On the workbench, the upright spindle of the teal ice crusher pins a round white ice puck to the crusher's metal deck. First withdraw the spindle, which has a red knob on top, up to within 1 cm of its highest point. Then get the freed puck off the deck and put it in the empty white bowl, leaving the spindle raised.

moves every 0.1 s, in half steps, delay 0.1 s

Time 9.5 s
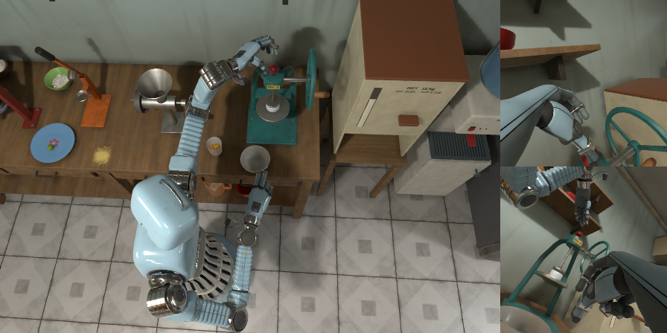C567 R498857385509568572526428565034t516564627i525614627m506615627r491563572l480561563e478858252 L508764461556583499460526412066t516452628i525370627m506370627r489369622l473367606e438806437

R480530541477480490500e568428547 L482520524501500499500e472526499
R489518528484486494500e540450536 L488514516501500499500
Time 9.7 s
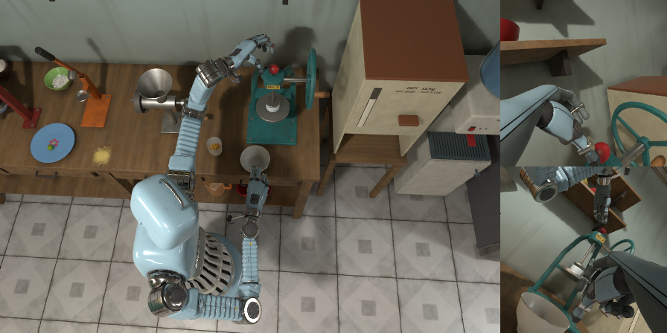C567 R494863391506576564514435575034t516564627i525614627m506615627r491563572l480561563e488849258 L504768465556583500460527412066t516452628i525370627m506370627r489369622l473367606e433810436

R495508514491492498500 L493508507
R496500504
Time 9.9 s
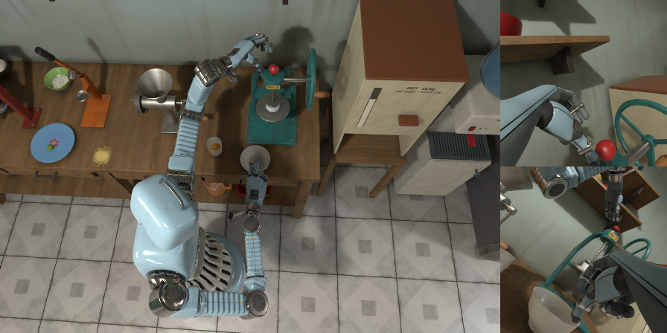C567 R493866394505580560508440580034t516564627i525614627m506615627r491563572l480561563e493843262 L503769467557582500460527413066t516452628i525370627m506370627r489369622l473367606e432812436

L500498497
hold
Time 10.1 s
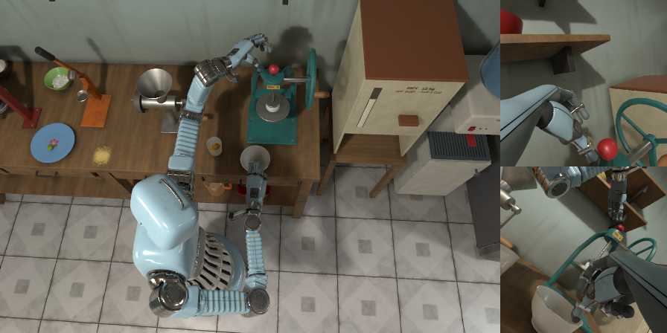C567 R492866394504581559507441581034t516564627i525614627m506615627r491563572l480561563e494842263 L503770467557582500460528413066t516452628i525370627m506370627r489369622l473367606e432812436

hold
hold
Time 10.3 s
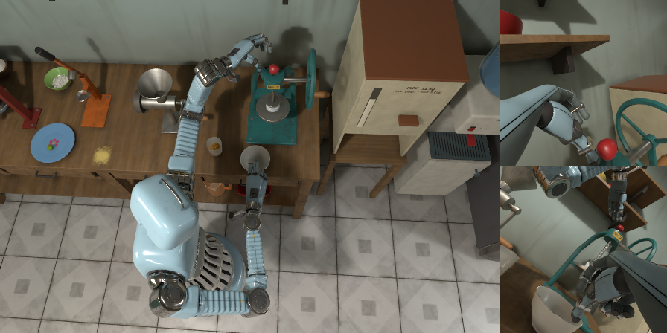C567 R492866394504581559507441580034t516564627i525614627m506615627r491563572l480561563e494842263 L503770467557582500460528413066t516452628i525370627m506370627r489369622l473367606e432812436

hold
R499498499 L499498499
L499498499
R500498500
L500498497
hold
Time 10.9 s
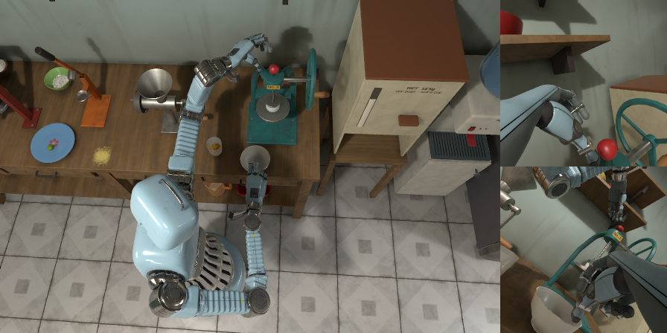C567 R492866394504581559507441580034t516564627i525614627m506615627r491563572l480561563e494842263 L503769467557582500460528413066t516452628i525370627m506370627r489369622l473367606e432812436

R499504501t500501500 L501502499t500495500i500505500m500505500r500505500l500505500
R499514504499500499500t500506499i500497500m500497500r499500498l500500498 L507512498
R496526510t500501500i500500501m500500501r500501500l501500500 L515524498t500495500i500505500m500505500r500505500l500505500
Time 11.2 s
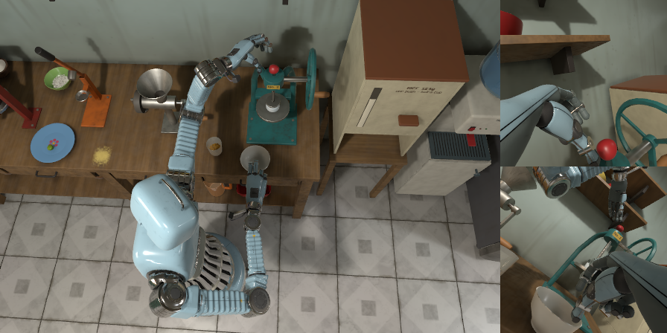C567 R492866395504581559507441580034t516564627i525614627m506615627r491563572l480561563e493842263 L503770467557582500460528413065t516452628i525371627m506370627r489370622l473368606e432812436

R497538516t500507499i500495500m500495500r500500498l501500498 L524538497i500502500m500501500l500502500
R497544519t500501500i500499500m500499500r500501501l501500501 L527544497m500501500
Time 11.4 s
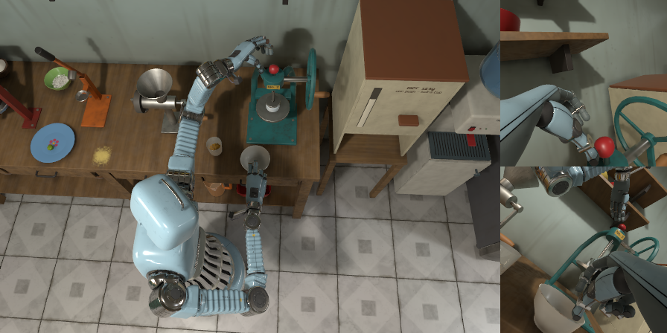C567 R492869396505581558506442581029t516567626i525613627m506613627r491563571l479561562e492844265 L505772467557582500460528413057t516448628i525374627m506374627r489374622l473371606e431814436

R498544520t500506499i500496499m500496499r499500498l500500499 L527542497t500497500i500502500m500501500
R498538517t500498500i500499500m500499500r499500501l500500501 L524536497t500499500i500501500
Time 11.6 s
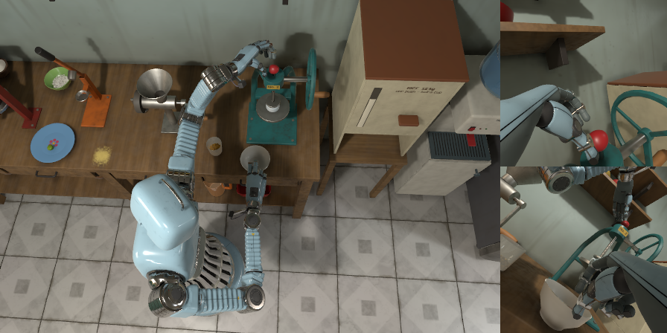C567 R492874398505581558506441581025t516570626i525611627m506611627r491563571l480561561e488849267 L508777467556583500460527412056t516447628i525375627m506375627r489375622l473372606e431817435

R499528513r500500501 L518528497
R499518510i500501501l501500501 L513518498500502500500
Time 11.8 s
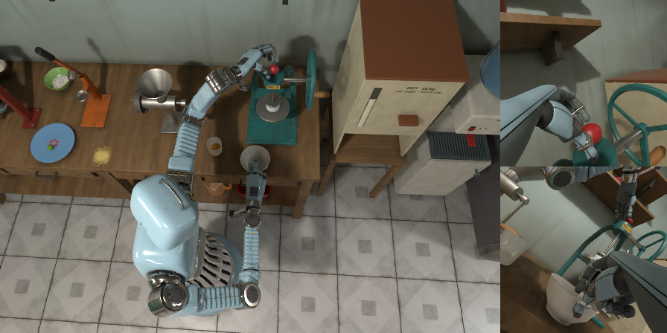C567 R492878400505581558506441581022t516571626i525610627m506610627r490563570l479561562e485852269 L511782466557583500460528413053t516446628i525376627m506375627r489375622l473372606e430820434

R500508506
R500502500
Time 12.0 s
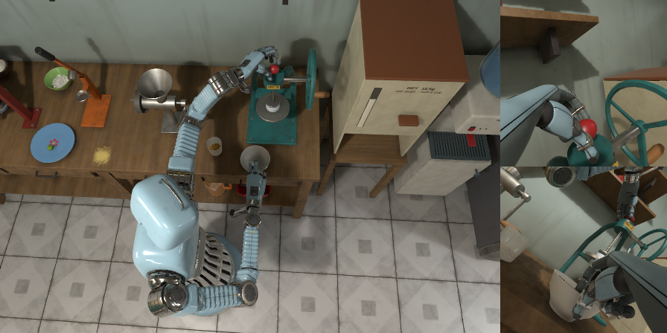C567 R492881401505581558506441581025t516568626i525610627m506610627r491563572l479561562e482854271 L512784466557583500460528413053t516446628i525376627m506375627r489375622l473372606e430821434

hold
hold
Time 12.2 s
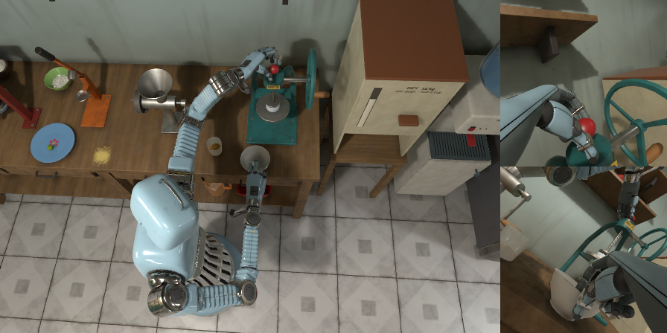C567 R492881402505581558506441581026t516568626i525611628m506610627r491563572l479561563e482855271 L512784466556583500459527413053t516446628i525376627m506375627r489375622l473372606e430821434

hold
Rt500500501i500497499m500497500 L500500500t500497500i500504500m500504500r500504500l500504500
R500500500t500503501i500495499m500495500 L501502499t500496500i500505500m500505500r500505500l500505500
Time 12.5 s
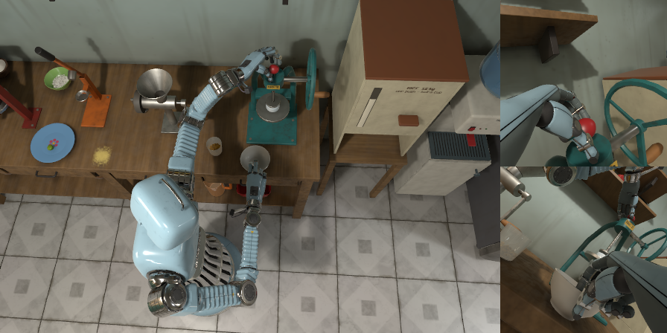C567 R492881402505581558506441581026t516568626i525611628m506610627r491563572l479561563e482855271 L512784466557583500459527413053t516446628i525376627m506376627r489375622l473372606e430821434

Rt500504500i500495500 Lt500496499i500505500m500505500r500505500l500505500
R500502503t500505499i500496500m500496500 Lt500496499i500505500m500505500r500505500l500505500
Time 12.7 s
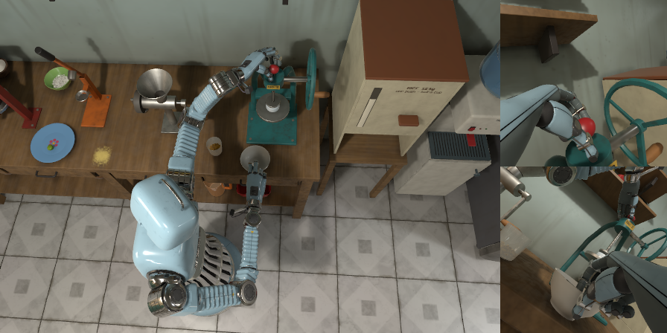C567 R492881402505581558506441581020t516570627i525607627m506607627r491563572l479561563e482855271 L513785466556583500459527413047t516443628i525380627m506379627r489379622l473376606e430822434

Ri500496500m500496500 L500500500t500496499i500505500m500505500r500505500l500505500
Rt500502500i500496500m500496500 L500502500t500501500i500505500m500505500r500505500l500505500
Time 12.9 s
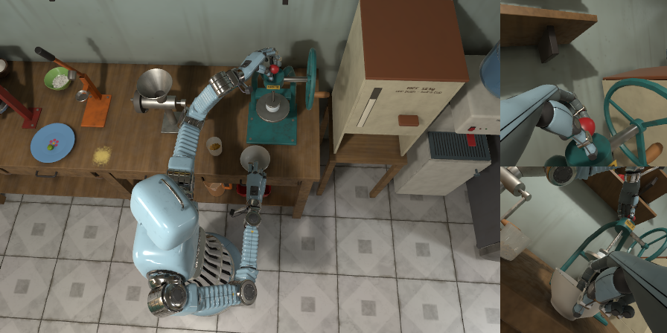C567 R492882402505581558506441581015t516573626i525605627m506604627r491563572l479561563e482855272 L513785466556583500459528413041t517440627i525383627m506382627r489382622l473379606e430822434

R500502500i500496500m500496500 L503502500i501500500m500505500r500505500l500505500
Rt500504499i500496500m500496500 L503502500i500499500m500505500r500505500l500505500
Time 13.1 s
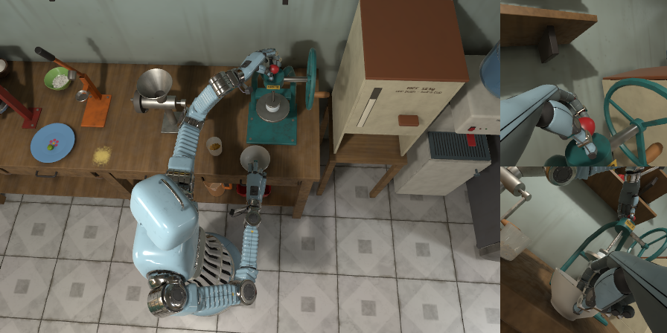C567 R492882402505581558506441581010t517575626i525602627m506602627r491563572l479561563e482855272 L513785466557582500459528413039t517440627i525384627m506385627r489385622l473382606e430822434

R500502500t500505500i500496501m500496501 Lm500505500r500505500l500505500
R500500500i500496501m500496501 L501502499t500496500i499503500m500500499
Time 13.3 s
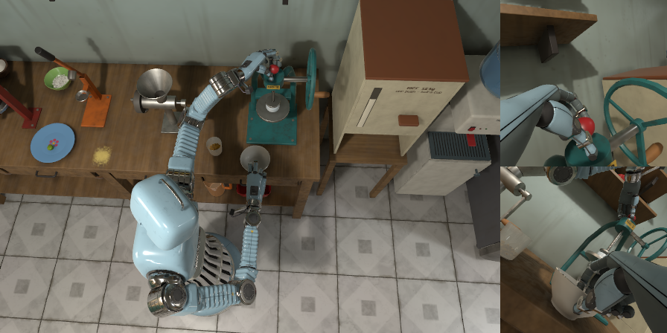C567 R492882402505581558506441581007t516576626i525600627m506599627r491563572l479561563e481855272 L513785466557582500459528413040t517442627i525384627m506388627r489388622l473386606e430822434

R500488500t500501500i500496500m501500500 L501494499t500488499i499508499m500502499
R501472501t500501500m500500499 L501484499t500481498i499513498m500504499
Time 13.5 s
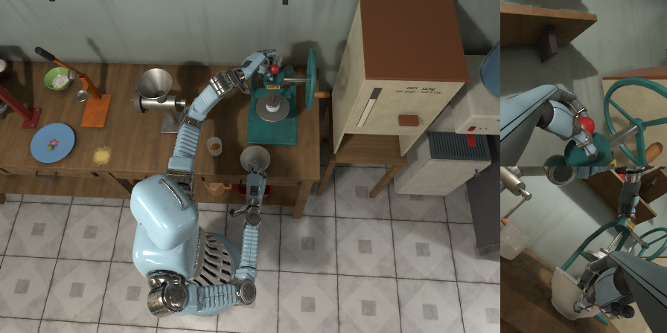C567 R492882402505581558506441581002t516579627i525597628m506598628r491563572l479561563e481855272 L513785466556583500459527413038t517441627i525385627m506388627r489390622l473388606e430822434

R509452502497498500500t500508497i499497498m500496498r500500498l501500499 L500476500t501481498i499512498m500506499
R517438505494496500500t501515494i499494497m499492497r500499496l501500496 L500468500t501481497i499512498m500507499r500502500l500501500e514482505
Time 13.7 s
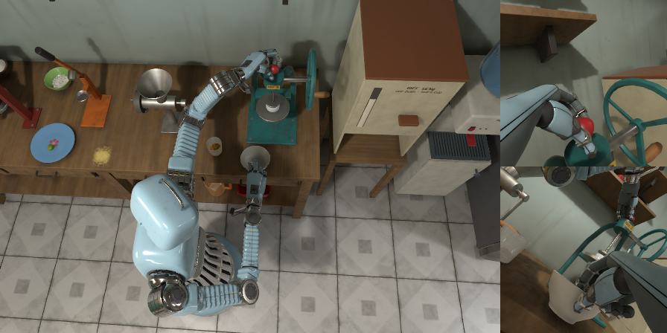C567 R492878403505581558506442581002t516578627i525596628m507598627r491563572l479561563e484853272 L513784466556583499459527413033t516437628i524387627m506388627r489390622l473388606e430821434

R532436509492492501500t502520491i498491496m499488495 L499464501i499513498m500508498
R546438514486488501500m499489496r500500496l501500496 L500464503
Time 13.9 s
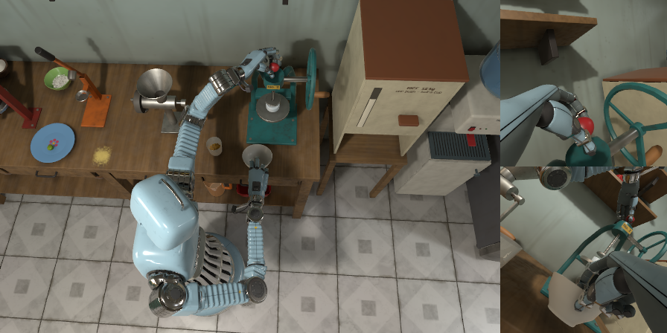C567 R494871403503583556505444583000t516582625i525596627m506597627r491562569l480561560e491845272 L513781466556583500459527413031t516435628i524387627m506388628r489391622l473388606e432819434

R558440519482486503500t502516493r500500496l501500497 L500466503501498499500l500501500
R564442522480484501500i498490497r499500496l501500497 L500466503
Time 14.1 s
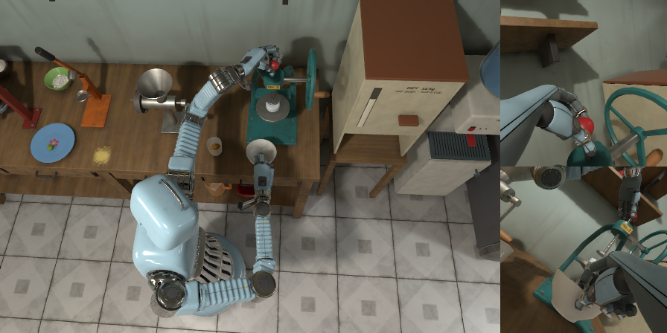C567 R500864405500586551501449586000t516583625i525596627m506597627r491562567l480561558e499832275 L513778466556583500460527413031t516435628i525387628m506388628r489392622l473389606e433817435

R562446520480484501500r499500496l500500497 L500466503
R556452518483488501500r499500496l500500497 L500466503
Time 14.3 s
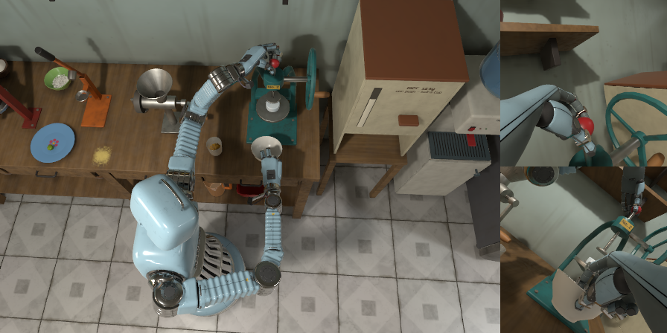C567 R507858407497590544495456590000t516582625i525596627m506596627r491562565l480561556e504817281 L513776466556583501460528412031t516435628i525387628m506388628r489392622l473389606e433814436

R542462513489490501500 L500470503
R527474508492494501500r500501497l500501497 L500474503
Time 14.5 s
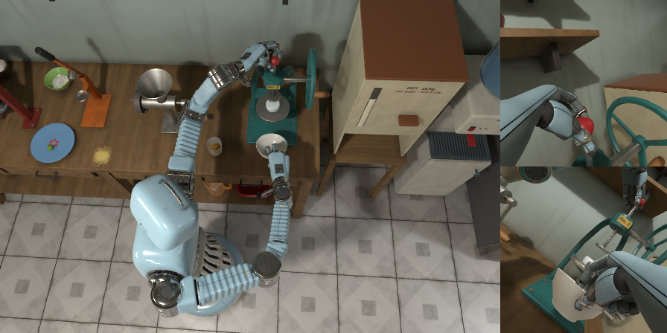C567 R513854408494592538491462592000t516582625i526595627m506596627r491561562l479561554e505807287 L513773466556583501460528412031t516435628i525387628m506388628r489392622l473389606e434812436

R513488503 L500480503
hold
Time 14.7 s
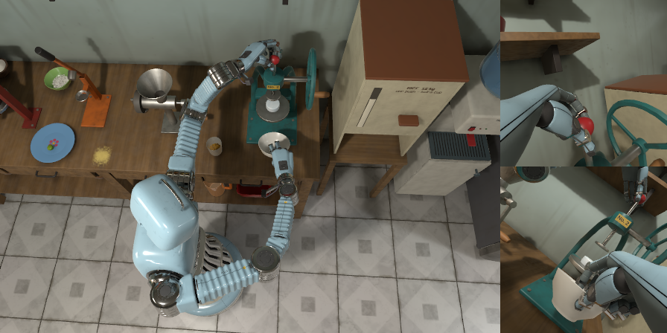C567 R515851409493593535490464593000t516582625i526595627m506596626r491562561l479562553e504802290 L513771466556583501460528412031t516435628i525387628m506388628r489392622l473389606e434810436

Rr499502498l500500498
R501500499
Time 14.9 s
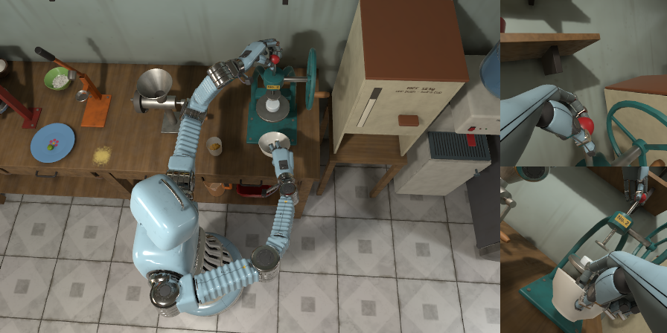C567 R515851409493593535490464593000t516582625i526595627m506596626r491562560l478562552e504802291 L513771466556583501460528412031t516435628i525387628m506388628r489392622l473389606e434810436

hold
Rr500502499
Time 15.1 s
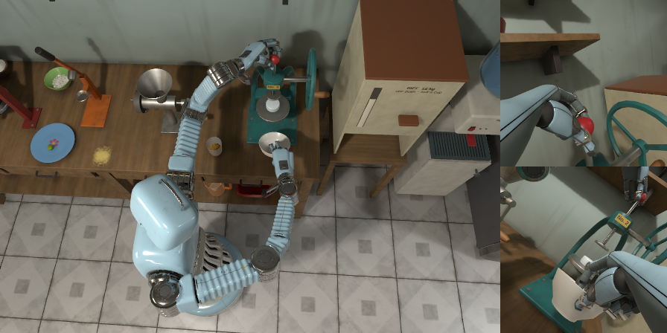C567 R515851409493593535490464593000t516582625i526595627m506596626r490563558l478562551e504802290 L513771466556583501460528412031t516435628i525387628m506388628r489392622l473389606e434810436

R501502501
hold
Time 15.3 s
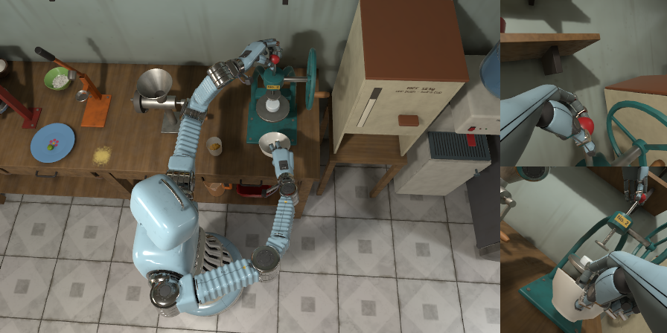C567 R515852409493593535490464593000t516582625i526595627m506596626r490564558l478562551e504802290 L513771466556583501460528412031t516435628i525387628m506388628r489392622l473389606e434810436

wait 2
L500490503
R501500499 L500486503t503484497i499513497
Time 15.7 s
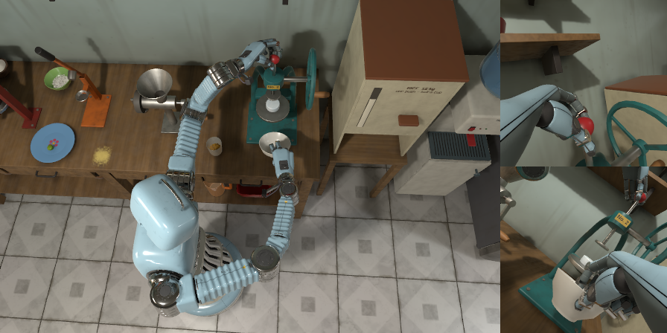C567 R515852409493593535490464593000t516582625i526595627m506596626r491565558l478562551e504802291 L513771466556583501460528412031t516435628i525387628m506388628r489392622l473389606e434810436

L500482503
L500480503
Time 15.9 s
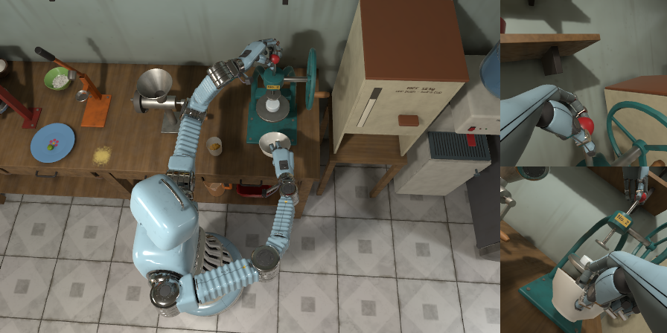C567 R516852409493593535490464593000t516582625i526595627m506596626r491565558l478562551e504802291 L513770466556583501460528412031t516435628i525387628m506388628r489392622l473389606e434809436

L500480503
L500482503
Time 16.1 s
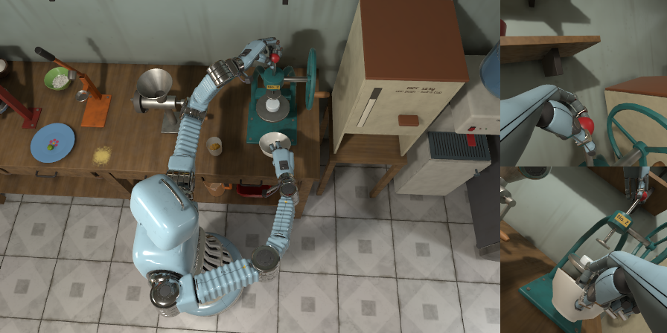C567 R516852409493593535490464593000t516582625i526595627m506596626r491565558l478562551e504802291 L513769466556583501460528412031t517435628i525387628m506388628r489392622l473389606e435808437

L500482503
L500480503
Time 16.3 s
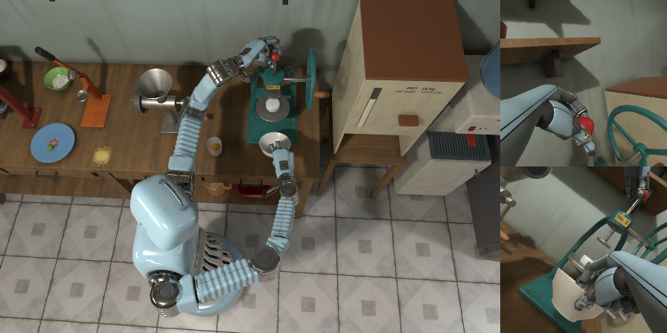C567 R516852409493593535490464593000t516582625i526595627m506596626r491565558l478562551e504802291 L513768466556583501460528413031t517435628i525387628m506388628r489392622l473389606e435807437

L500480503
L500476503500500497500t501483496i499512497m500506498
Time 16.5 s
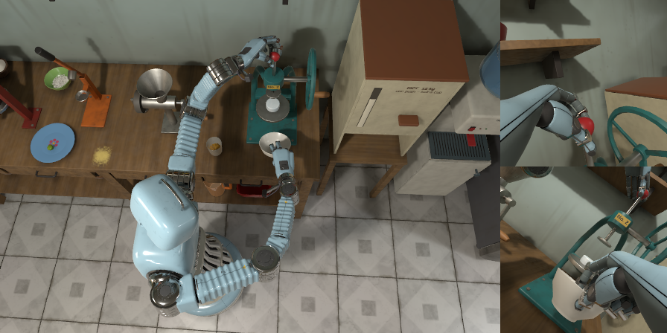C567 R516852409493593535490464593000t516582625i526595627m506596626r491565558l478562551e504802291 L513767466556583500460527412031t516435628i525387628m506388628r489392622l473389606e435806437

L499498499500500500500
L500500500501500499500
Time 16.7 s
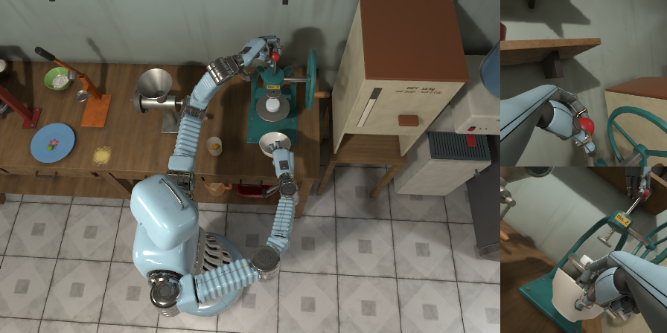C567 R516852409493593535490464593000t516582625i526595627m506596626r491565558l478562551e504802291 L513767466556583500460527412032t516436628i525388628m506389628r489392622l473389606e435805437

L500498503
hold
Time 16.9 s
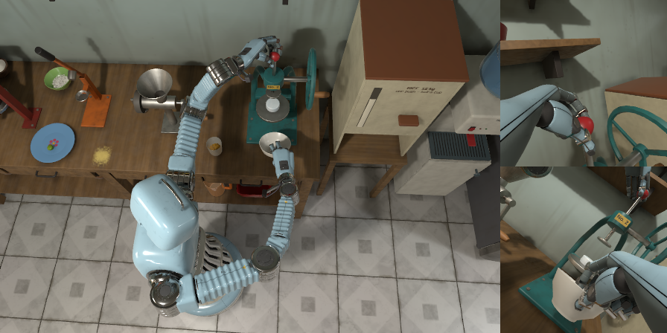C567 R516852409493593535490464593000t516582625i526595627m506596626r491565558l478562551e504802291 L513767466556583501460528412032t516435627i525386628m506387628r489392622l473389606e435806437

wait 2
Lt501485497m500508498
L500498506t500493499i499506499m500504499
Lt500500499i500499500m500499500
L500500506t500502500i500498500m500497500r500497500l500497500
L502502504t500503500i500496500m500496500r500495500l500495500
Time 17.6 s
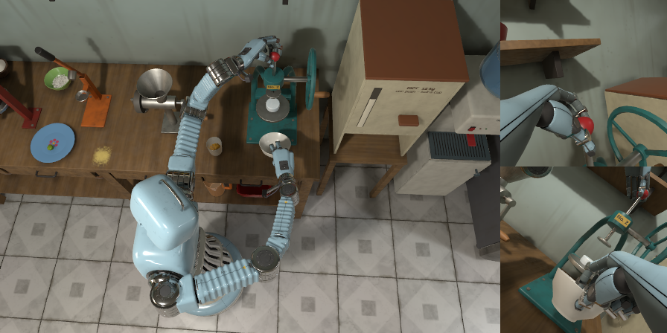C567 R516852409493593535490464593000t516582625i526595627m506596626r491565558l478562551e504802291 L513767466556583501460528412034t516436627i525385628m506387628r489392622l473389606e435806437

Lt500511501i500489500m500489500r500486500l500488499
Lt500524500i500475499m500479500r500480501l500475500
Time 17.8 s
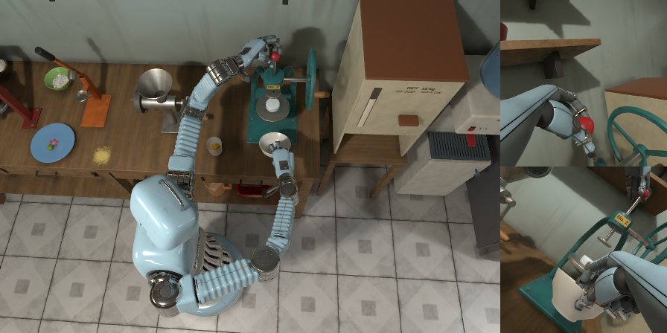C567 R516852409493593535490464593000t516582625i526595627m506596626r491565558l478562551e504802291 L513767466556583501460528413038t516439627i525383628m506384628r489390622l473387606e435806437

R501498501 L496492502t500534499i500471499m500472500r500469501l500466500
R500498503500498500500 L486476498t500530498i499476499m500472500r500466499l498465493
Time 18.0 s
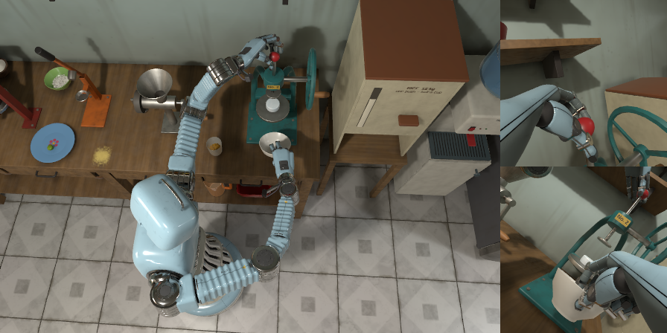C567 R516852409493593535490464593000t516582625i526595627m506596626r491565558l478562551e504802291 L513767467556583500460527412059t516448628i525372628m506374628r489378623l473375606e435806437

R499496504501498499500 L476456497t500518499m500482499
R498496506501498499500 L467446498500500497500t500509499i500492500m500490499l500496498
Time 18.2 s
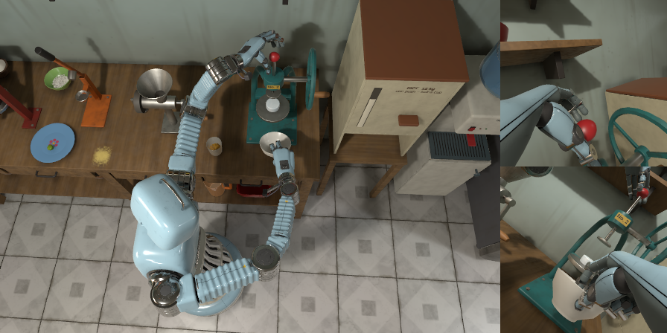C567 R516852410493593535489465593000t516582625i526595627m506596626r491565558l478562551e504802291 L512765467556583500460527412100t516470627i525353628m506355628r489356624l472348605e435805437

R498496506501498499500 L451452492494502495500
R499496507501496499500 L434472484487506491500r500499500
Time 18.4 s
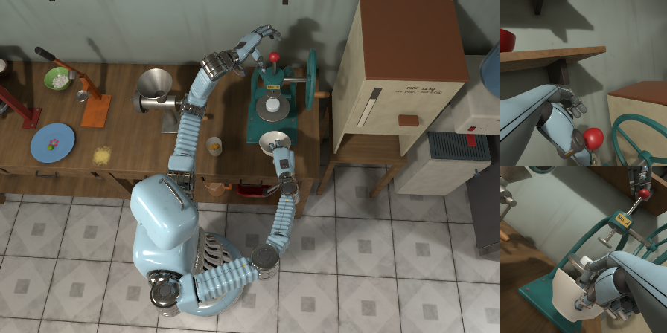C567 R516852410493593535488464593000t516582625i526595627m506596626r491565558l478562551e504803292 L508759467557582500460528412108t516477627i525347627m506347628r489345622l471341600e435801437

R499496507 L419516476481508486500e474540499
R499496507503498500500 L415558472475510480500t500499500e439576494
